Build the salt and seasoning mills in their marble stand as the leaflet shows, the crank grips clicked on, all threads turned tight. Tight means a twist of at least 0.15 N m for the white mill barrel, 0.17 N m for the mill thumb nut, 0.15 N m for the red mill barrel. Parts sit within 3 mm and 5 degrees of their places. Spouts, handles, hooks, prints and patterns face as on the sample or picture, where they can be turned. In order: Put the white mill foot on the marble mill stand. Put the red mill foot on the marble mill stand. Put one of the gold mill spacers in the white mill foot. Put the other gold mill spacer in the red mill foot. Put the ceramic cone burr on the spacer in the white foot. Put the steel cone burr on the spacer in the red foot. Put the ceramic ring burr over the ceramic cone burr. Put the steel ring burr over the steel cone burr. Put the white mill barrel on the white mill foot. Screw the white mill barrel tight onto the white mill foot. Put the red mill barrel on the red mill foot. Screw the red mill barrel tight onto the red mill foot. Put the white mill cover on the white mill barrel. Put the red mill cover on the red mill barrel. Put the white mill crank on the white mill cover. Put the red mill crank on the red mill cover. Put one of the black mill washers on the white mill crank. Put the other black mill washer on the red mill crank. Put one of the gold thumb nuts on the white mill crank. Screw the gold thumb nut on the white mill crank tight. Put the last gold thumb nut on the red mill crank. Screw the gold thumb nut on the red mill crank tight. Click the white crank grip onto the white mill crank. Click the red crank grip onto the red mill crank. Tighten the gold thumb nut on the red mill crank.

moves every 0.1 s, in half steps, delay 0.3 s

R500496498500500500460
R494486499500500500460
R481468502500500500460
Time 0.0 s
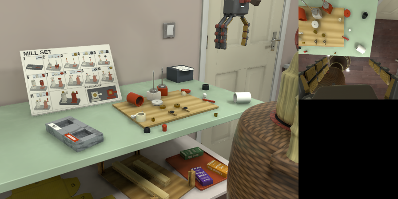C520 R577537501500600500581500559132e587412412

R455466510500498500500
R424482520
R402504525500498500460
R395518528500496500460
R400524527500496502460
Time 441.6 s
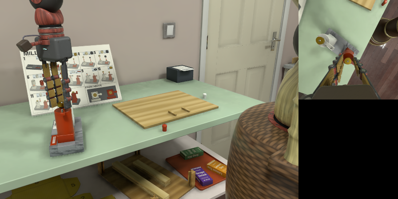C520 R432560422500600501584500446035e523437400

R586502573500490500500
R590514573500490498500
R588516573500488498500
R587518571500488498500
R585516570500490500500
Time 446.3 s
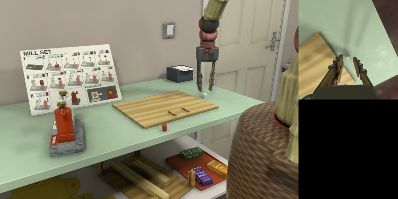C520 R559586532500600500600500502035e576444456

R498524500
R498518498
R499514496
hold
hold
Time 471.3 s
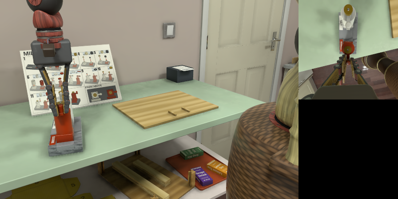C520 R434564412500600500595500532014e522437396

hold
hold
hold
R502498498
R502504498
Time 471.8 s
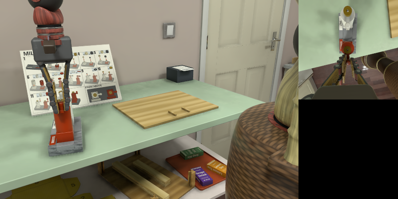C520 R435562412500600500595500533014e523436396

R502506498
R504506499
R504498499
R504496499
hold
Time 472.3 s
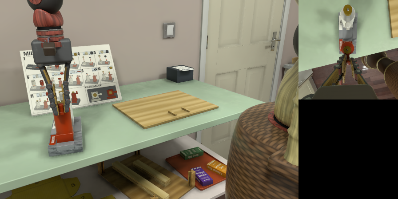C520 R434563412500600500595500532014e523437396

hold
R504498499500500500514
hold
hold
hold
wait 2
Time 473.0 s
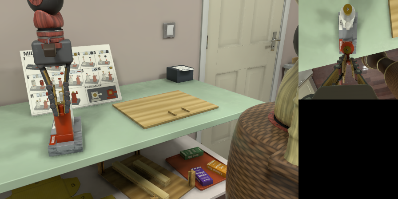C520 R434564412500600500595500532017e523437396

R502496500
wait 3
R504492499500500500508
R502488500
R498484510
R496482520
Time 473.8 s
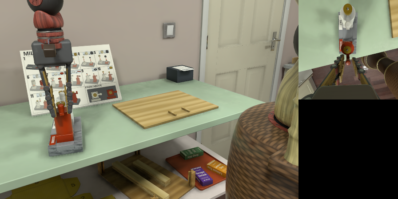C520 R434564412500600500595500532028e522437396

R494486525
R492492527
R491498529
R491496529
R495496523
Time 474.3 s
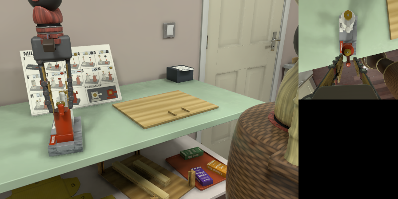C520 R433561416500600500595500533036e522437398

R498496516
R500496508
hold
hold
hold
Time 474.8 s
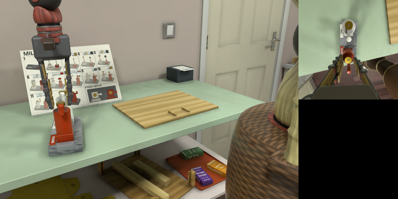C520 R431561422500600500595500532036e520439400

R502496500500500500486
hold
hold
R504496499
hold
hold
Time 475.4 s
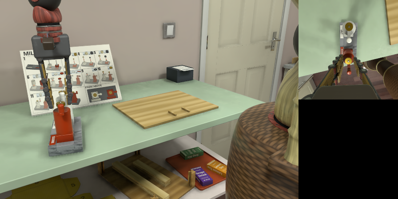C520 R430561422500600500595500532034e520439400

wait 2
R502496498500502500500
R502496498500508500500
R502496498500510502500
R502496498500512502500
hold
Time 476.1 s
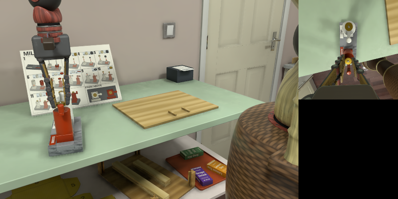C520 R431561422501600500595499530023e520439400

R502496500500504500500
hold
hold
R504496501500500500509
hold
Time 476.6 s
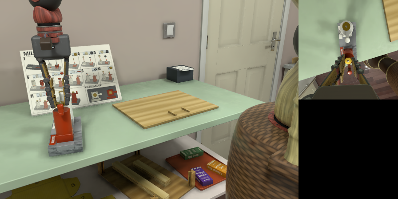C520 R430561422500600500597500525023e520439400

hold
hold
R502496498
hold
hold
hold
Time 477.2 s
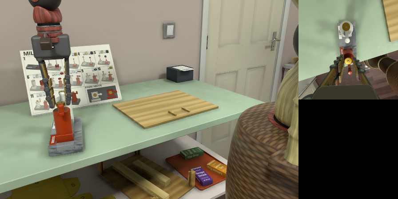C520 R430561422500600500597500525032e520439400

R504496499500500500485
hold
hold
hold
hold
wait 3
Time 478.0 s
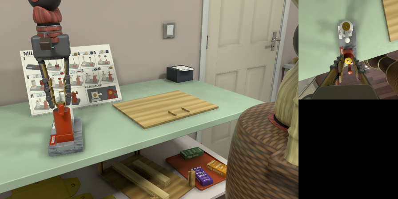C520 R431561422501600500597499525023e520439400

hold
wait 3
R502496500500502502500
R502496500500508502500
R502496500500512502500
R502496500502516500500
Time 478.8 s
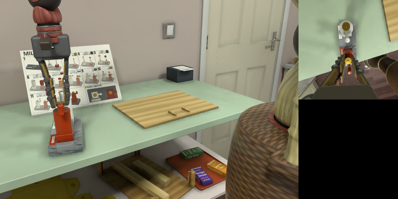C520 R431561422501600500597500525022e520439400

R502496498502514500500
R502496498500512500500
hold
R504496501500504500500
hold
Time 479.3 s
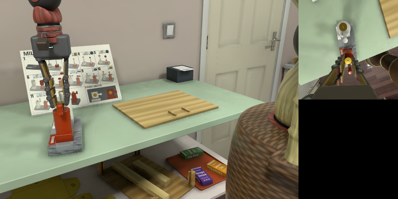C520 R430561422500600500599500515022e520439400

hold
R504496501500502500510
hold
hold
hold
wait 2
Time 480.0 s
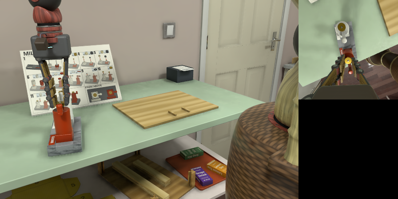C520 R430561422500600500599500513023e520439401

hold
hold
R500472498500498500500
R495450495500496500500
R475448482500494502500
R458470468500492500500
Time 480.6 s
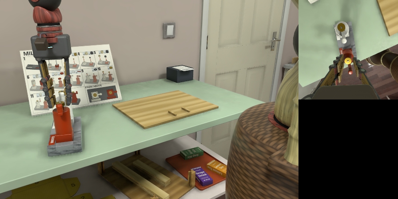C520 R431561422500600500599500512032e520439400

R440502458500490500500
R432526458500488500500
R446556465500488500500
R461572475500488502500
R479584483500492502500
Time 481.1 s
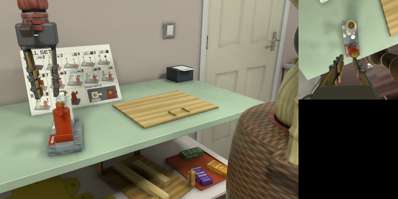C520 R420555415500600500598500519032e513443397

R490588490
R497590495
R500588498
R504576499500498502500
R504558499
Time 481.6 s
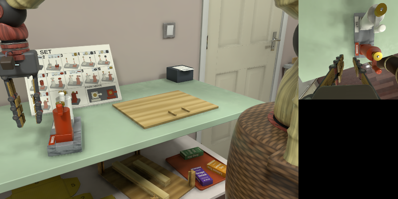C520 R411577410501600500597499526032e503456397

R504532501
R504516499
hold
hold
R502496500
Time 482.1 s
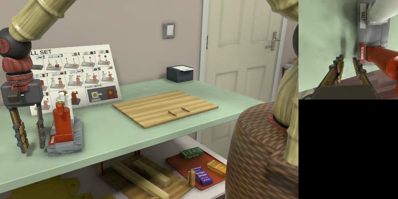C520 R412591410500600500596500527032e499463397

hold
R504496501
R508496502
R514496503
R516496502
R516496500500496500500
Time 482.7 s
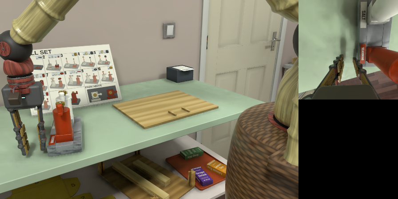C520 R412592410500600500596500527032e499463397

R517496496500490500500
R519496496500488500500
R522496495500486500500
R526496495500484500500
R526496495500482500500
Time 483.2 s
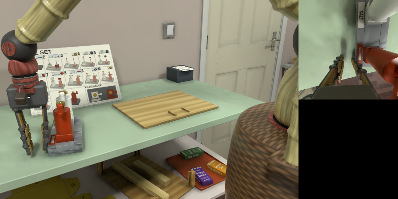C520 R416592410500600500595500533031e501461397

R525496497500484500500
R523496497500484500500
R523496497500484500500
R525496497500482500500
R525496499500482500500
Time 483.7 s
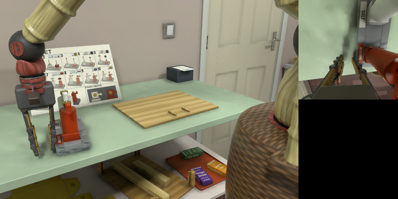C520 R421592409500600500589500545032e504458397

R522496501500484500500
R520496500500486500500
R518496500500490500500
R514496501500492500500
hold
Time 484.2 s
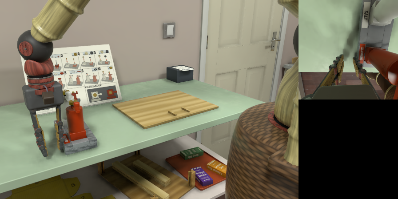C520 R426592409500600500582500557032e507455397

hold
hold
R489480487500500500540
R473458475500500500540
R460428468500500500540
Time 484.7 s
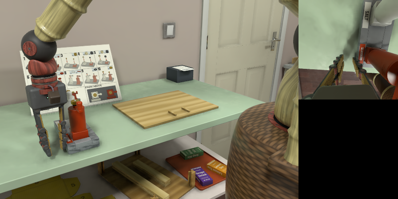C520 R427592409500600500580500560032e508454397

R463412471500500500540
R478400481500500502540
R496400489500500500540
R513400495500500500540
R528404496500500500537
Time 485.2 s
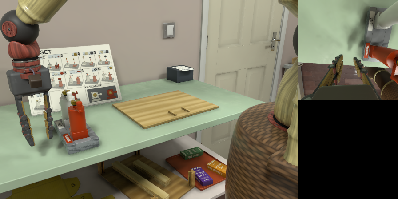C520 R419575403500600500580500560045e509449393

R544412496
R557418494
R563424494
R567432494
R561444495
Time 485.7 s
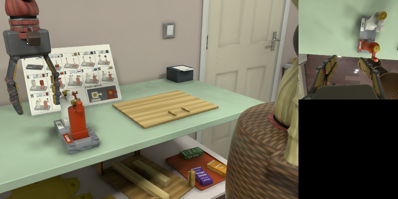C520 R428550402499600500580501560091e522435391

R548456496
R531472499
R516484500
R508492500
hold
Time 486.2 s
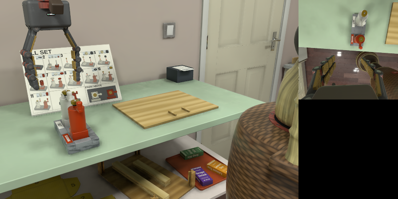C520 R439540401499600500580501560090e535426390

hold
hold
hold
hold
hold
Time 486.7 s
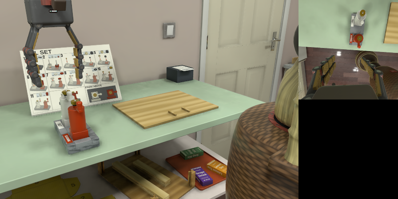C520 R440539401500600500580500560090e536425390

hold
hold
hold
hold
hold
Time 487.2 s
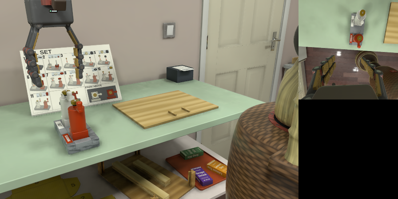C520 R440539401500600500580500560090e536425390

done
